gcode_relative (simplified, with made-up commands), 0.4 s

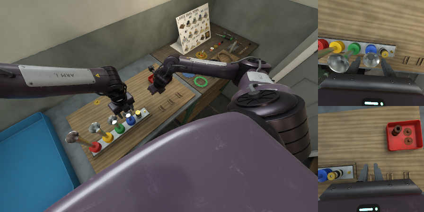R 507 -266 142, 37 5 -93, 14 -99 0, 16. L 452 -54 171, 0 0 -100, 16 -99 0, 61. Camera 112 -40 751, 41 -27 -87, -55 -83 0

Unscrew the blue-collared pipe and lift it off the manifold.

T1 G91 G1 X0.1 Y-0.3 Z-0.2
T2 G91 G1 X-0.6 Y-0.1 Z-16.4 A0.2 B0.2 C-5.3 S61.4
